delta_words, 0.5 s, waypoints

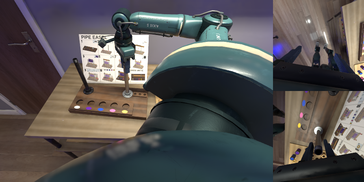R -52 359 469, -1 100 0, -45 0 89, 34. L -388 246 -33, 0 100 0, 56 0 83, 110. Base. Head -56 48. Camera 582, 0 74 67, 100 0 0

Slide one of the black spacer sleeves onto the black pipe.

R right 5 up 53 near 2 tipaway 0 open 12 L right 0 B500500500
